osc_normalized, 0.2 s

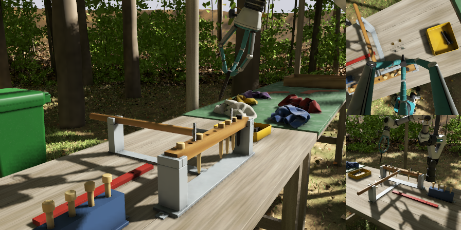R 150 -705 293, 20 -28 -94, -94 20 -26, 14, tips 0 -14 198, 12 7 199, -11 6 199. Base. Camera 636 206 369, -29 -93 -21, -95 30 -1

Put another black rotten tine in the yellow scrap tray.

[-0.212, -0.213, -0.110, -0.032, -0.098, -0.137, 1.00, 0.000, 0.000, 0.000, 0.000, 0.000, 0.000, 0.000, 0.000, 0.000, 0.000, 0.000, 0.000]
